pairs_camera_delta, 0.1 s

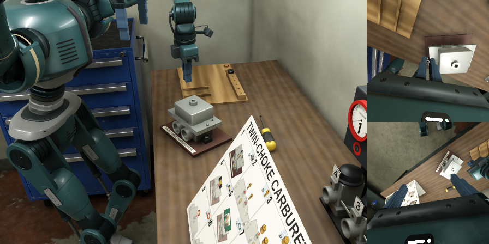R -116 -228 854, 5 84 54, 26 -53 80, 110. L 13 -146 1166, 5 83 55, 29 51 -81, 8. Base. Camera 674, -5 -84 -54

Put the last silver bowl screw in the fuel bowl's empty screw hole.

R: position x=+0 y=+0 z=+0 | L: position x=-15 y=+24 z=-12 rotation rx=-0.7 ry=-7.0 rz=-4.5 grip=-8 | base forward=+0 left=+0 turn_left=+0.0
